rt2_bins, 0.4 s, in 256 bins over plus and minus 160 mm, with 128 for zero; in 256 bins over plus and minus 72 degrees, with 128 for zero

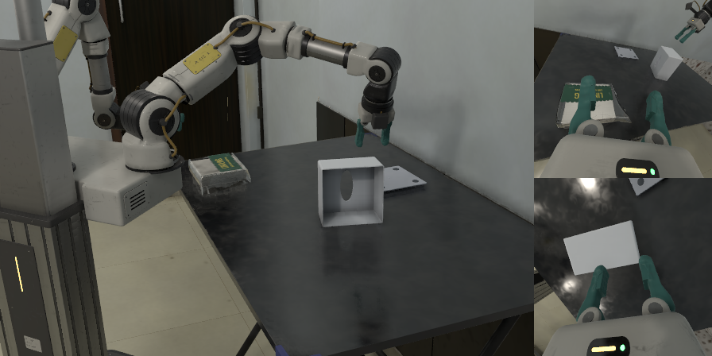R 334 -591 209, 29 19 -94, 52 -85 -1, 44. L 375 -37 187, 46 -87 -15, -88 -47 1, 72. Camera -1036 -1005 673, 83 42 -36, 43 -90 -4

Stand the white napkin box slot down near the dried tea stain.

0 115 103 98 143 105 127 100 128 128 128 128 128 128 0
